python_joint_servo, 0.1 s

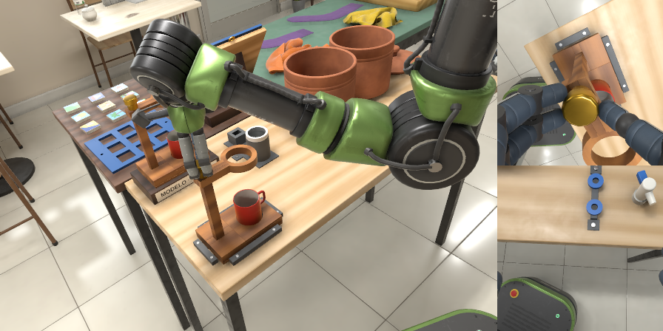R joints 14 -14 117 50 -109 50, 424 -175 173, 43 25 -87, 50 -87 0, 126, tips 0 -75 146, 12 74 147, -12 74 147. L joints 63 0 117 38 -100 121, 310 531 218, -1 0 -100, 99 -15 -1, 25, tips 0 23 144, 12 -19 146, -12 -18 146. Torso joints 755. Camera -232 554 628, 77 -15 -63, -29 -95 -12
right.servo_j([0.250, -0.237, 2.042, 0.879, -1.898, 0.865])
right.gripper.move(0.126)
right.move_thumb(0.000, -0.075, 0.146)
right.move_index(0.012, 0.074, 0.147)
right.move_middle(-0.012, 0.074, 0.147)
left.servo_j([1.106, -0.004, 2.043, 0.667, -1.748, 2.105])
left.gripper.move(0.025)
left.move_thumb(0.000, 0.023, 0.144)
left.move_index(0.012, -0.019, 0.146)
left.move_middle(-0.012, -0.018, 0.146)
torso.move(0.755)

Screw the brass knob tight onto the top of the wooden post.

left.servo_j([1.037, -0.093, 2.137, 0.372, -1.447, 2.613])
left.gripper.move(0.024)
left.move_middle(-0.012, -0.018, 0.145)
